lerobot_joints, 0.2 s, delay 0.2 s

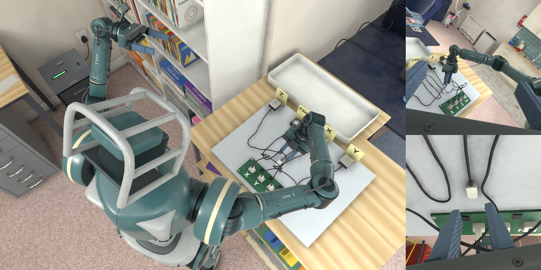R joints 65 51 -78 69 -81 93 35, 454 -329 87, -35 26 -90, -34 -93 -14, 30. L joints 56 35 -4 94 -63 88 -11, 467 183 521, 8 -99 -12, -92 -12 37, 110. Torso joints 476. Base. Camera -134 -317 1236, 41 26 -87, 41 -91 -8
{"right_j1.pos": 64.6, "right_j2.pos": 50.5, "right_j3.pos": -77.5, "right_j4.pos": 69.1, "right_j5.pos": -81.3, "right_j6.pos": 92.9, "right_j7.pos": 34.6, "right_grip.pos": 27, "left_j1.pos": 55.9, "left_j2.pos": 35.1, "left_j3.pos": -4.0, "left_j4.pos": 93.8, "left_j5.pos": -62.8, "left_j6.pos": 87.8, "left_j7.pos": -10.7, "left_grip.pos": 100, "t1.pos": 476.0, "forward.pos": 0.0, "left.pos": 0.0, "turn_left.pos": 0.0}

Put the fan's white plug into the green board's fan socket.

{"right_j1.pos": 65.8, "right_j2.pos": 47.9, "right_j3.pos": -82.3, "right_j4.pos": 67.9, "right_j5.pos": -81.9, "right_j6.pos": 92.9, "right_j7.pos": 43.6, "right_grip.pos": 27, "left_j1.pos": 55.9, "left_j2.pos": 35.1, "left_j3.pos": -4.0, "left_j4.pos": 93.8, "left_j5.pos": -62.8, "left_j6.pos": 87.8, "left_j7.pos": -10.6, "left_grip.pos": 100, "t1.pos": 475.6, "forward.pos": 0.0, "left.pos": 0.0, "turn_left.pos": 0.0}
